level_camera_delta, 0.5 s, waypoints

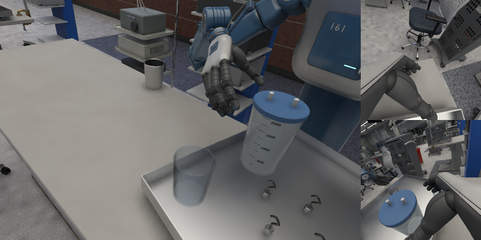R 219 293 560, 63 64 -44, -59 2 -81, 136, tips 21 -28 168, 30 164 168, 6 160 171, -18 161 166, -38 151 143. L 443 447 -72, -73 65 -21, -58 -43 69, 136, tips 21 15 175, 30 -148 177, 6 -149 178, -18 -150 173, -40 -147 146. Camera 547, 5 58 81, 100 -9 0

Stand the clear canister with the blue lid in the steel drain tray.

R440441542500500500500t500500500i500497502m500501500r500500500l498508494 L500500500500500500500
